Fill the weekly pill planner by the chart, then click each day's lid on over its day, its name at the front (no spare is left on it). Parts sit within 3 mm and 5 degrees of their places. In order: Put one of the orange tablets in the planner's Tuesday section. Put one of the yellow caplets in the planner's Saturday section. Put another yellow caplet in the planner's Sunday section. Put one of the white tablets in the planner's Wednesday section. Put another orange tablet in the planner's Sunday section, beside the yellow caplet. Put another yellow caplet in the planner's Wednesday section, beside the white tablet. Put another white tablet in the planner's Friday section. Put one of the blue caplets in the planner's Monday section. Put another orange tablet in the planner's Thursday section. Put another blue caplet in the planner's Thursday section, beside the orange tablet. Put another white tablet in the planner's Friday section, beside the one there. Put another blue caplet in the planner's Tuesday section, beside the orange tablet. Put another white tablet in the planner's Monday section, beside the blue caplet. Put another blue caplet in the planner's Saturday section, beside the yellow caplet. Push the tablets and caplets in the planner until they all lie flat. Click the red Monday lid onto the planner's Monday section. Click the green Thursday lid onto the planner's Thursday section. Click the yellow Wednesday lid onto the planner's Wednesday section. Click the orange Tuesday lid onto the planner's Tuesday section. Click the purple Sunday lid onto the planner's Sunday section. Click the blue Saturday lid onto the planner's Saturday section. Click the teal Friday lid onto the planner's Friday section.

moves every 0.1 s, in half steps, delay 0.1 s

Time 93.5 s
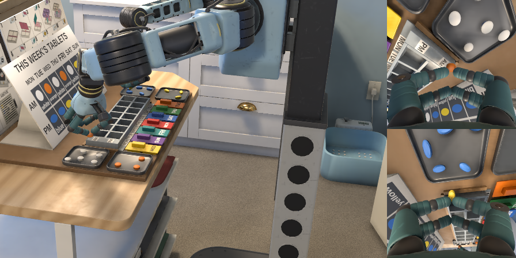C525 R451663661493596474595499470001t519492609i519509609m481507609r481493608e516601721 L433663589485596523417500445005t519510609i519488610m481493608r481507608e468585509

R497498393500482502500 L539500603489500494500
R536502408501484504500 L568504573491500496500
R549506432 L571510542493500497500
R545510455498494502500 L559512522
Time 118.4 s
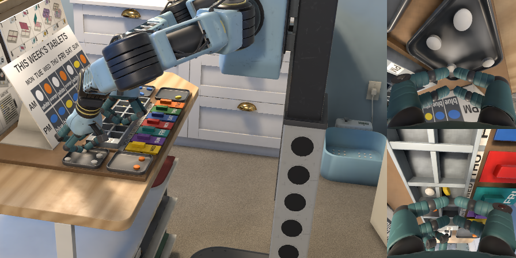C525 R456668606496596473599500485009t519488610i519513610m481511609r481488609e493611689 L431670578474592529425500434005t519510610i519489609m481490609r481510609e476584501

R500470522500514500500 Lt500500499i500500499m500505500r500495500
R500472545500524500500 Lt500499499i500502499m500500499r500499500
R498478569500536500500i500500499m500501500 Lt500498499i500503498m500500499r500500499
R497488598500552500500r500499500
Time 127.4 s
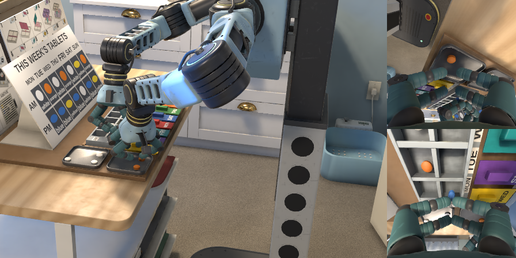C525 R452664585495596472599500483001t519492609i519509609m481507609r481492608e488610670 L469665560488592537405500468013t519515609i519486609m481486609r481514609e513581482

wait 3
R503498504 L503498504
L503498506
hold
R503500504
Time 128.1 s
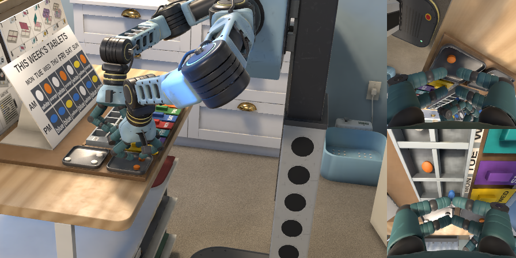C525 R452664586495596472599500483001t519492609i519509609m481507609r481492608e488610670 L469665560488592537405500468013t519515609i519486609m481486609r481514609e513581482

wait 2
R502498502
hold
R502502502 L502504502t500503500i500496500m500496500r500504500
R502510500500498500500 L502514500
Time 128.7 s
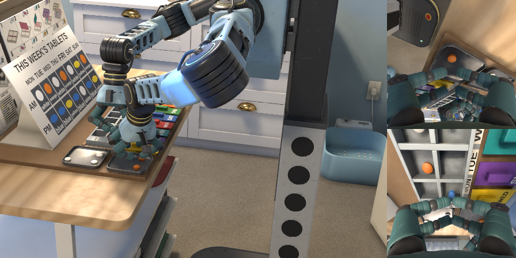C525 R452664586495596473599500483001t519492609i519509609m481507609r481492608e488610670 L469665561488592537405500468013t519515609i519486609m481486609r481514609e513581482

R502516500 L502522500
R502518500 L502526500
R502516502 L502524500t500501500
R502510502500500502500 L502520502
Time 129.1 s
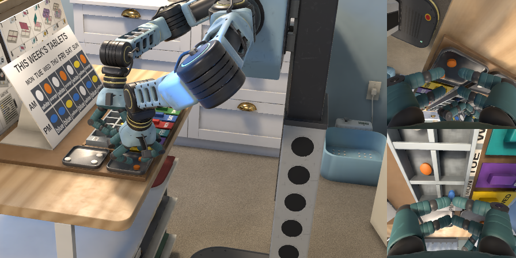C525 R452667586496596473599500484001t519492609i519509609m481507609r481492608e488611670 L469668560488592537405500468019t519518609i519482609m481482609r481518609e511582482

R502506502
L502506502
hold
hold
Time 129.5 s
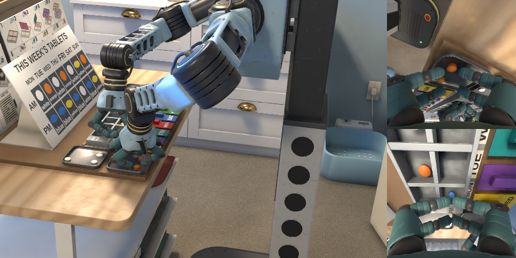C525 R452668586495596473599500484001t519492609i519509609m481507609r481492608e488611669 L469670561488592537405500468020t519518609i519482609m481482609r481518609e509582482

hold
Rt500501500i500499500 L500500500t500495500i500505500m500505500r500495500
R502498500t500501500i500501500m500501500
Rt500498500i500502500m500502500r500498500 Lt500495500i500505500r500495500
Rt500495500i500504500m500505500r500495500 Lt500495500i500505500m500505500r500495500
R502492502t500494500i500505500m500506500r500494500 Lt500495500i500505500m500505500r500495500
